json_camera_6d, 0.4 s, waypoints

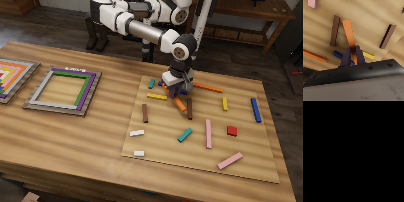R 93 -27 733, -4 62 78, -88 34 -32, 16. Base. Camera 641, 6 -61 -79
{"arm": {"position": [0.093, -0.027, 0.733], "rotation": [0.465, 0.702, -0.539, -0.884, 0.342, -0.318], "gripper": 0.016}, "base": [0.000, 0.000, 0.000]}

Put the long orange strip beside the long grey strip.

{"arm": {"position": [-0.063, -0.032, 0.723], "rotation": [0.717, 0.556, -0.420, -0.696, 0.546, -0.466], "gripper": 0.009}, "base": [0.000, 0.000, 0.000]}
